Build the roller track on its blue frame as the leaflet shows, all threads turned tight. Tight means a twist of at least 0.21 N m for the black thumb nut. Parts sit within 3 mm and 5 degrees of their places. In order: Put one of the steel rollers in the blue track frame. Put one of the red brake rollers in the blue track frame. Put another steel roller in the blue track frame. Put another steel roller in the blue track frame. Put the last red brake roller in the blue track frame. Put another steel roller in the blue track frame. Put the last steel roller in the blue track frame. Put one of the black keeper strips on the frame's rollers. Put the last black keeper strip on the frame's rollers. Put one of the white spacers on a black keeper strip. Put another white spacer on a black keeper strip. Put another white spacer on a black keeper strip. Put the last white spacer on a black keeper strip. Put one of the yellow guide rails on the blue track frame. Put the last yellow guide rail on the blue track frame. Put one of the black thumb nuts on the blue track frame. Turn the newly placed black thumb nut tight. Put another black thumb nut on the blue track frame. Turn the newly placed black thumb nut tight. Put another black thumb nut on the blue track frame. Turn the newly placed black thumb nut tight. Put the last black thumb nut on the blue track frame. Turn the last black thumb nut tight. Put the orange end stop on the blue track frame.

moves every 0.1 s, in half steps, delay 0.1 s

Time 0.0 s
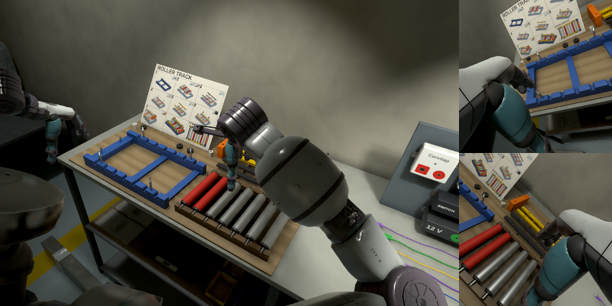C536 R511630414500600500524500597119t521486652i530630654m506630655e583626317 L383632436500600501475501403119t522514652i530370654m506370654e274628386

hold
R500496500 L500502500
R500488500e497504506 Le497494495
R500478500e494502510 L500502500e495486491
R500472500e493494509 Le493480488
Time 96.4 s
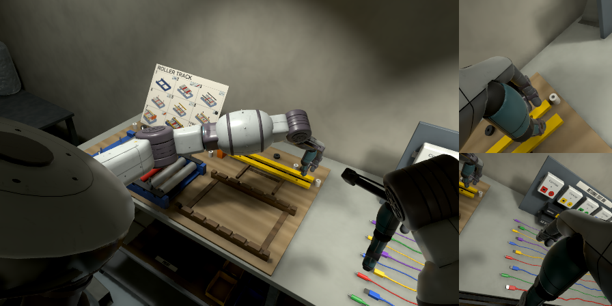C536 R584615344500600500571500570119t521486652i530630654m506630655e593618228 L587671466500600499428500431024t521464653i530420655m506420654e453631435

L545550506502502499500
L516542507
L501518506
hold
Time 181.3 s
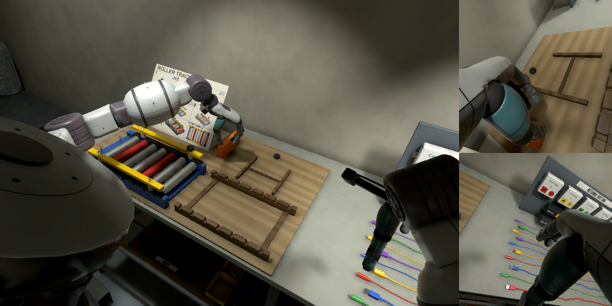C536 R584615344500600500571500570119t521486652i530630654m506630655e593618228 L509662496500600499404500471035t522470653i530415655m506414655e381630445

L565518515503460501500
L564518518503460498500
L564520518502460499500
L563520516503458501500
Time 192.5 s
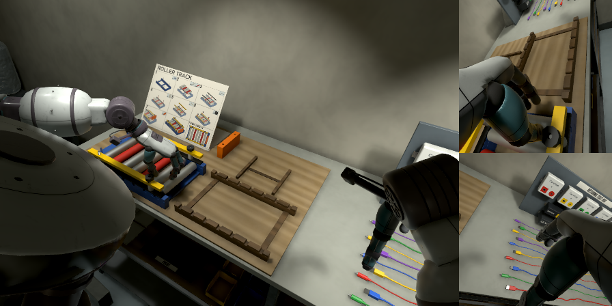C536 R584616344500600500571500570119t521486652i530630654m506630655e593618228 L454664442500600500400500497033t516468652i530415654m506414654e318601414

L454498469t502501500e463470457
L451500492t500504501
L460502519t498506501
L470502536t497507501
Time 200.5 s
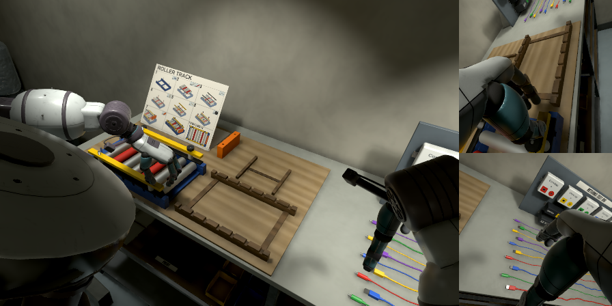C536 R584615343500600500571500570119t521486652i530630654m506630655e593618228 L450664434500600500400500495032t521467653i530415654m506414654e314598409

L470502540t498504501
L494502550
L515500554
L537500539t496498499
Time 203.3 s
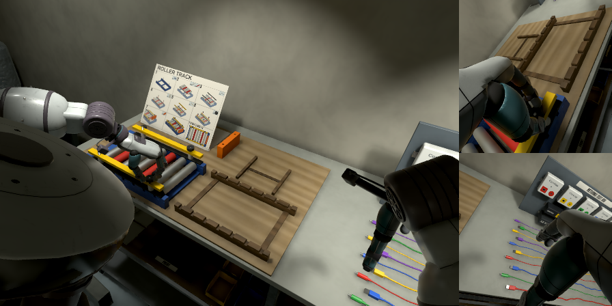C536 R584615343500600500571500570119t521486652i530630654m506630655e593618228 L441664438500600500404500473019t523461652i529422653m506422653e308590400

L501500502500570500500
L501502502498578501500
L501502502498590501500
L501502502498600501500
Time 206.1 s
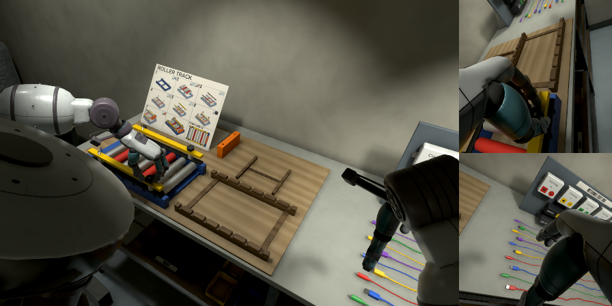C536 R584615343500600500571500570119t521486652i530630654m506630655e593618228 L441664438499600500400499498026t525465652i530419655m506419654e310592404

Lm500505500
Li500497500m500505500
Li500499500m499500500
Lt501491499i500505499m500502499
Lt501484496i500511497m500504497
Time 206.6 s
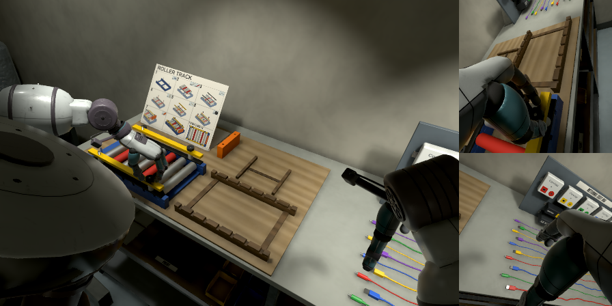C536 R584615344500600500571500570119t521486652i530630654m506630655e593618228 L441664438500600500400500496027t522467653i530417654m506423655e309591402

L500500500500512500500t501488497i500508498m500504498
L500500500500540500500t501487497i500506499m500505498
L500500500500566500500t501485496i500508498m501506498
L500500500500584500500t500482495i499510497m501507498
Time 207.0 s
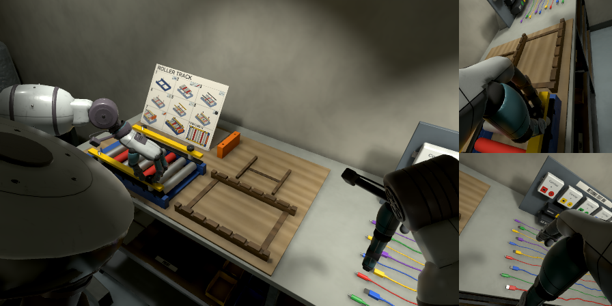C536 R584615344500600500571500570119t521486652i530630654m506630655e593618228 L441664438500600500400500507021t523463652i530421654m505423654e310592404

L500500500498596501500t499481494i499512496m501507497
L500500500499604503500t497479493i499514496m501507497
L499500498499608503500t494479492i500516495m501507497
L498498497499610503500t493477492i500518494m501509497
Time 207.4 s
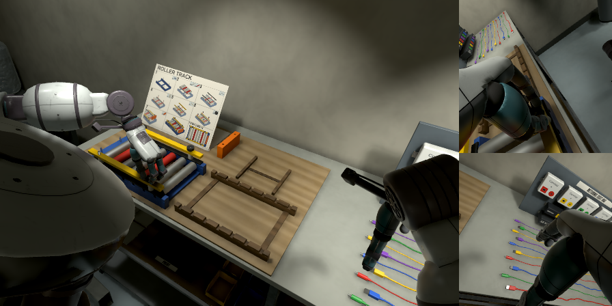C536 R584615344500600500571500570119t521486652i530630654m506630655e593618228 L440664439501600501424500565016t529460652i530422654m505426653e320603416

L498498497499610503500t490478492e598562572
L501498502499582503500
L505498504499542503500t488479492i499511496m502511495
hold
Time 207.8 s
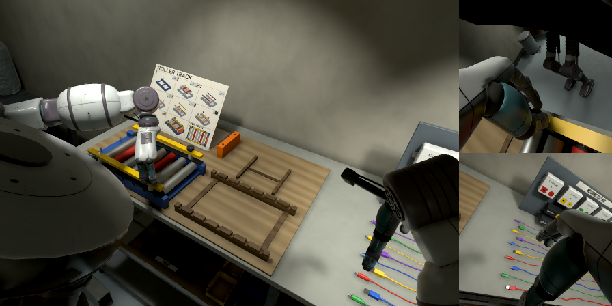C536 R584615344500600500571500570119t521486652i530630654m506630655e593618228 L440664439501600500482500598010t533457651i530426653m504425654e336614428

Lt483482493
Lt486483493
L501500502501498502500t494492498i500506498m501505498
L503500501501492502500t500499500i501500500m499500500
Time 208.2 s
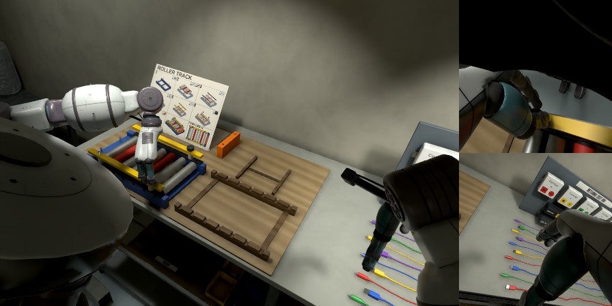C536 R584615343500600500571500570119t521486652i530630654m506630655e593618228 L440664439500600500487500599010t533456651i530426653m505425654e338615429

L501500502501484502500t500501500i500499500m500499500
L500500500500478500500
L500500500500472500500t498501500i499499500m501498500
L500498500500470500500t498501500i500499500m500498500
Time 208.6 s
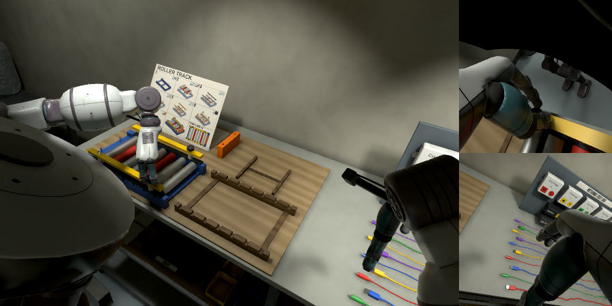C536 R584615344500600500571500570119t521486652i530630654m506630655e593618228 L440664439499600500477500597014t535458652i530424653m504424654e335614428

L501478502500474500500t497505500i500494500m500494500
L501446506500484500500t492510501i500491501m500490500
L507438531502484499500t490509501i499491501m501492500
L510456564500476500500t492506501i500496501m501496500
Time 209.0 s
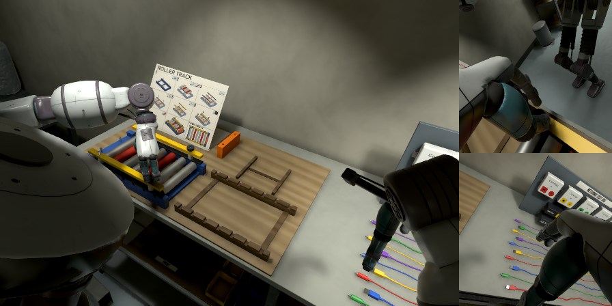C536 R584615344500600500571500570119t521486652i530630654m506630655e593618228 L440659439499600500460499592025t531463652i530418654m505418654e332611426

L513482590500466500500t495502501i500500501m501500500
L516496599499462498500t497501501i500501500
L516504599500460500500
L516506599502460499500
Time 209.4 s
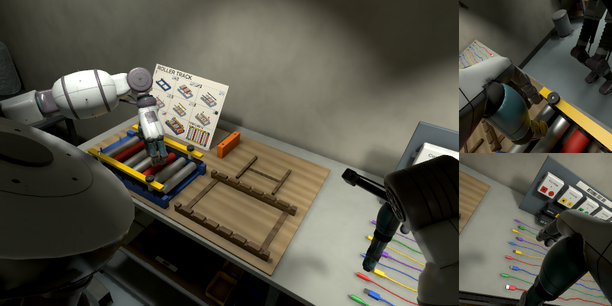C536 R584615344500600500571500570119t521486652i530630654m506630655e593618228 L443653455500600500442500581035t523469653i530414655m506414654e335612428

L516506599503462501500
L516504599503462501500e525504515
L516506599502460499500
L515506600503460498500
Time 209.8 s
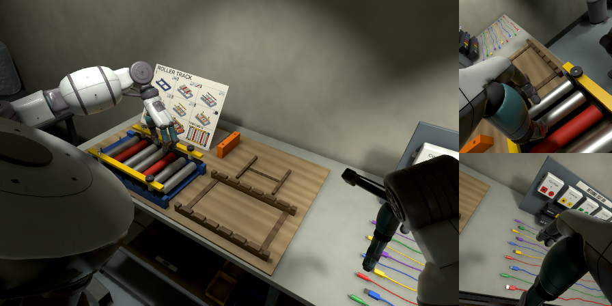C536 R584615343500600500571500570119t521486652i530630654m506630655e593618228 L446654475499600499422500563035t522469654i530414654m506414654e340615431

L515508600503460501500
L516504599503460501500
L516506599503460501500
L516508599504460500500
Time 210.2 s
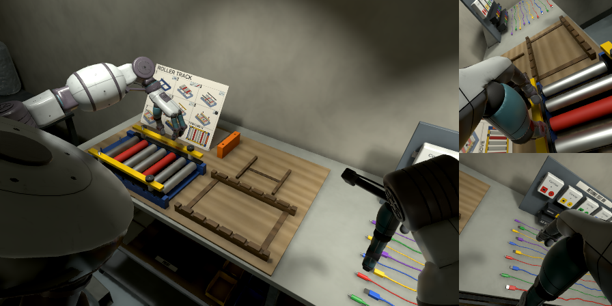C536 R584615344500600500571500570119t521486652i530630654m506630655e593618228 L450655495500600498408500538035t522469654i530414654m506414654e347617435

L517522597503462501500
L515544593503464501500e540512516
L513574574503472501500e529516511
L507596547504482500500
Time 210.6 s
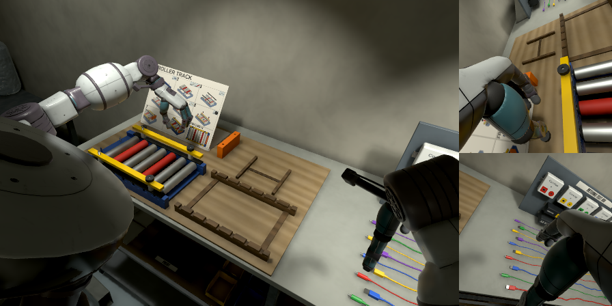C536 R584615343500600500571500570119t521486652i530630654m506630655e593618228 L453659515500600498401500512035t522469654i530414654m506414654e356620439

L504600523504490500500
L501588509
L498560501
L499528498
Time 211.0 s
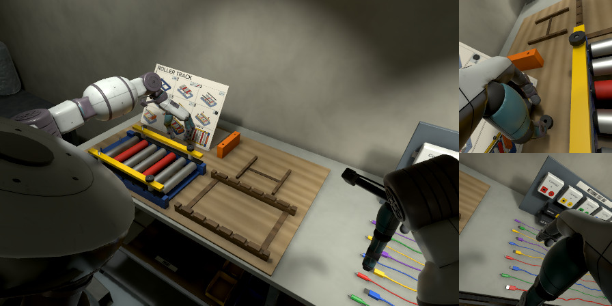C536 R584615344500600500571500570119t521486652i530630654m506630655e593618228 L454678522500600499400500503035t522469654i530414654m506414654e359625439

hold
hold
L500502500
L498514501
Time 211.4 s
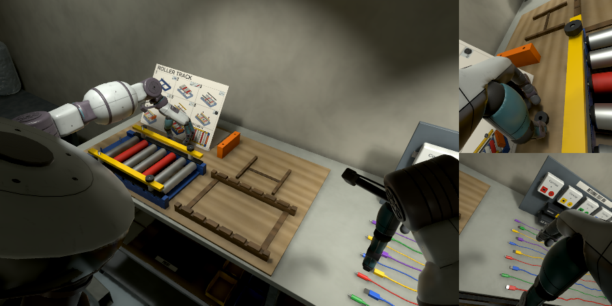C536 R584615344500600500571500570119t521486652i530630654m506630655e593618228 L454681521500600500400500503035t522469654i530414654m506414654e358626439

L498524501
L500530500
L502526499t500497500i500501500m500502500
L500520500t500494500i500504500m500505500
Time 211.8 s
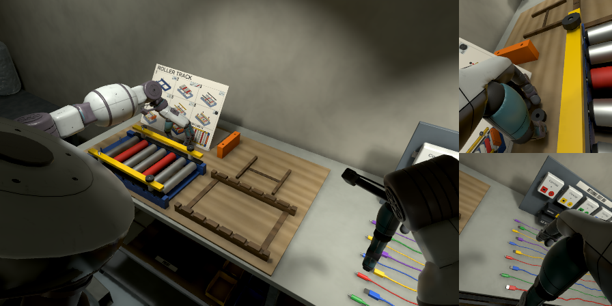C536 R584615344500600500571500570119t521486652i530630654m506630655e593618228 L454685522500600500400500503035t522469654i530414654m506414654e359627439

L500512500t500494500m500505500
Lt500494500i500505500m500505500
Lt500495500i500505500m500505500
Lt499500499i501500500m500502500
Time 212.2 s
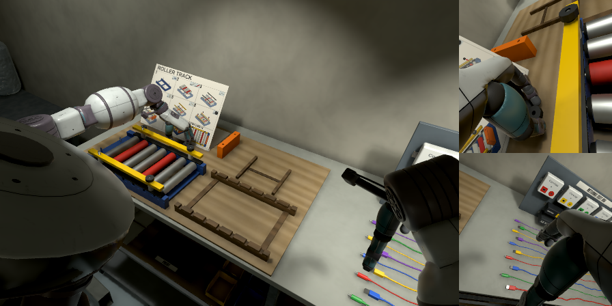C536 R584615344500600500571500570119t521486652i530630654m506630655e593618228 L454688522500600500400500504024t522463654i530418655m506419655e359628439

Lt500491497i500505499m500502499
Lt501481494i500510497m500505498
Lt502481494m500505497
L500494500t501484495m500506497
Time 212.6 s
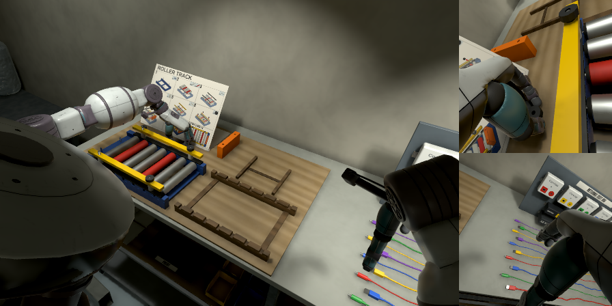C536 R584615344500600500571500570119t521486652i530630654m506630655e593618228 L454688522500600500400500503020t522461653i530420655m506420655e359628439

L500482500t501484495i499511496m501507497
L497458502500498500500e494480501
L489438504498496501500e490474499
L465426511500486500500t501483495i499511497e470466492
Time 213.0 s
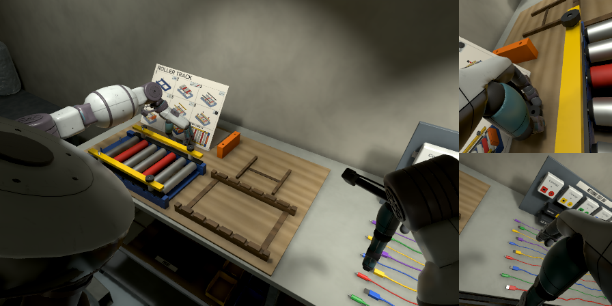C536 R584616344500600500571500570119t521486652i530630654m506630655e593618228 L454685522500600500400500503019t522460652i530421654m506420654e358627439

L438430518500476500500m500508498
L417438525500468500500t501481494i499512496m501508497
L411446526500464500500i499513496
L410450525500462500500t501480494m501508497
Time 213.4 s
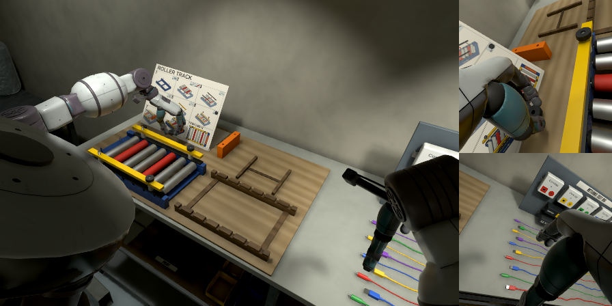C536 R584616344500600500571500570119t521486652i530630654m506630655e593618228 L443670525500600500401500488018t522460653i530421654m505421654e350620436

L411450515500464500500
L415452489500466500500t501478493i499514496m500509497
L423458464500468500500
L439480455500476500500
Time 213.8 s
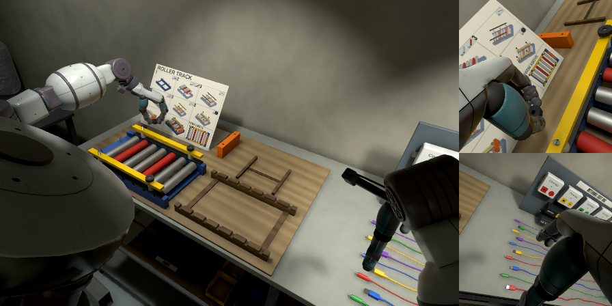C536 R584616344500600500571500570119t521486652i530630654m506630655e593618228 L425660528500600500407500463018t522459653i530421654m505421654e336613429

L460502463500484500500
L483514480
hold
hold
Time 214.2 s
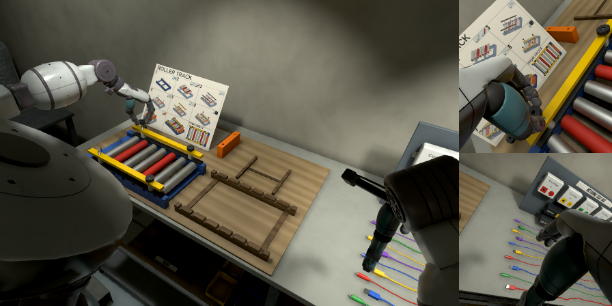C536 R584615343500600500571500570119t521486652i530630654m506630655e593618228 L416659520500600500413500451018t522459653i530421654m505421654e324606420

hold
L497498499
hold
hold
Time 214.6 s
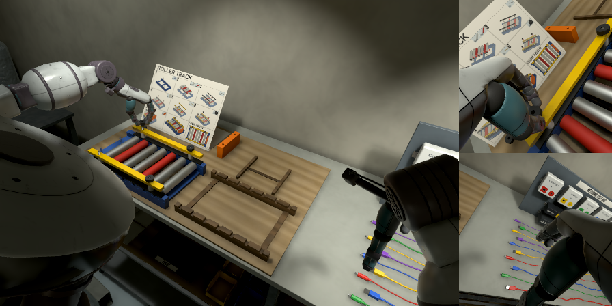C536 R584615344500600500571500570119t521486652i530630654m506630655e593618228 L416659520500600500412500452018t522459653i530421654m505421654e324606420

L498500501
hold
hold
hold
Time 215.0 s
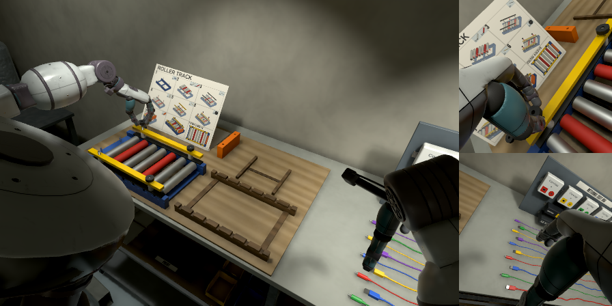C536 R584615344500600500571500570119t521486652i530630654m506630655e593618228 L415659520500600500412500452018t522459653i530421654m505421654e324606420

L498506497503498498500
L497514495507498496500
L495520496
L499518498502500496500
